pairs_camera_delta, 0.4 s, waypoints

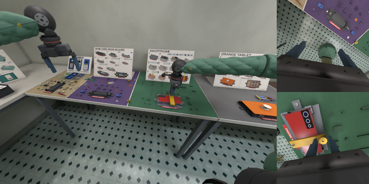R 255 3 710, 0 79 62, 16 -61 78, 36. L -386 -122 494, 0 79 61, 98 -10 14, 110. Base. Camera 487, 0 -79 -62

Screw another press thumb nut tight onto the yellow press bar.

R: position x=-1 y=-8 z=-5 rotation rx=+0.0 ry=-0.1 rz=+0.0 | L: position x=+0 y=+0 z=+0 | base forward=+0 left=+0 turn_left=+0.0
